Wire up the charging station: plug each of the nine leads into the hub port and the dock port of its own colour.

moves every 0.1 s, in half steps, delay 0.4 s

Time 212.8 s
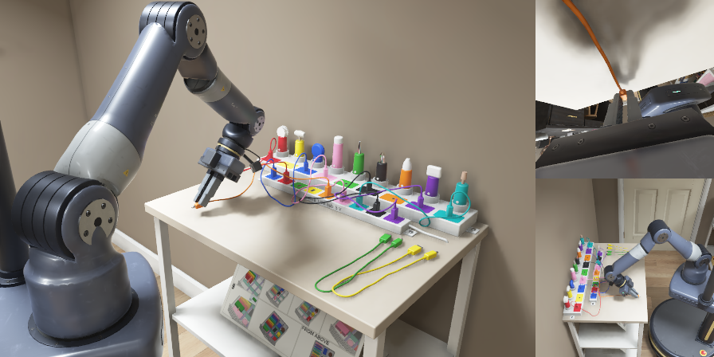C522 R458613493452577458566500424011e457514460

R514434495507514490500
R530416491512524483500
R553420486515526481500
R574436480515526478500
R589458475514524474500
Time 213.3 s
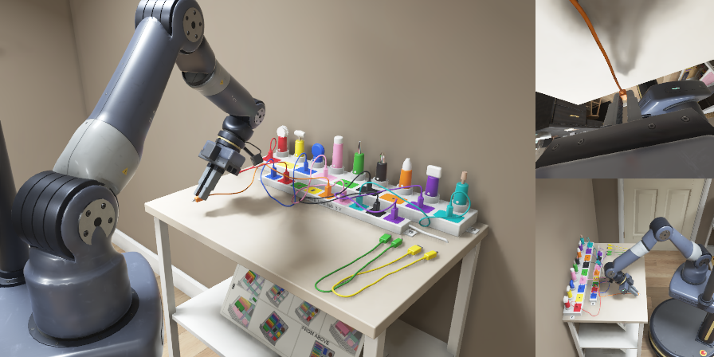C522 R460602493453581465560500420011e456509455

R596472474514522471500
R597480472514520471500
R597488472512518469500
R600492473513518467500
R600494475511518465500
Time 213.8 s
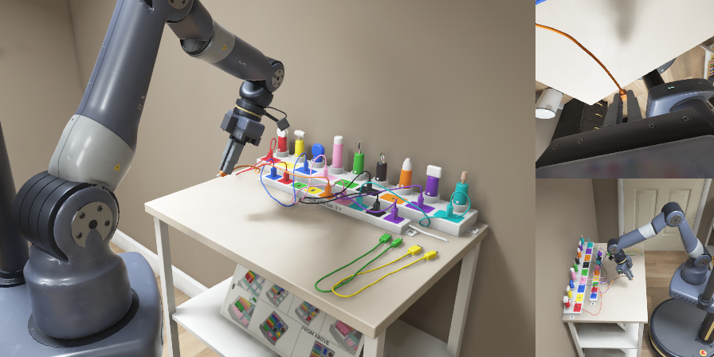C522 R479590488465593485541500409011e455496438

R600496478510516466500
R601498483510514466500
R604498485508514465500
R602498490507514463500
R602500498507514463500
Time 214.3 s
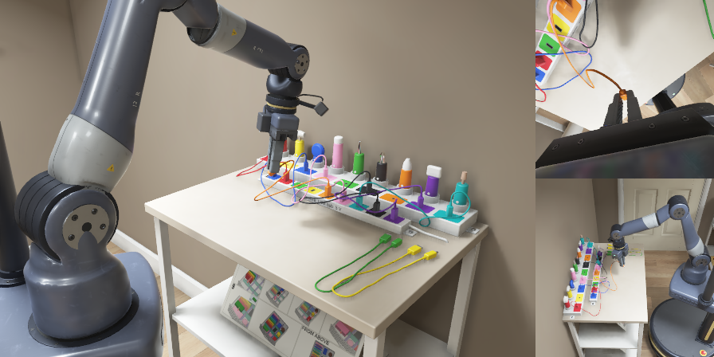C522 R506588481492600499525501403011e457493429

R603502505506512462500
R600504514506512462500
R600506522506512462500
R597508530503512462500
R592512537503512462500
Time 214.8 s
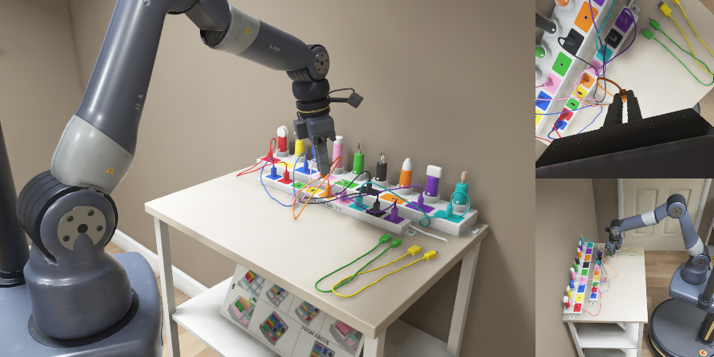C522 R534588480525597504513501401011e462495428

R586522546503512462500
R582530553500512462500
R570544555500510462500
R556552549501510463500
R533550532500508470500
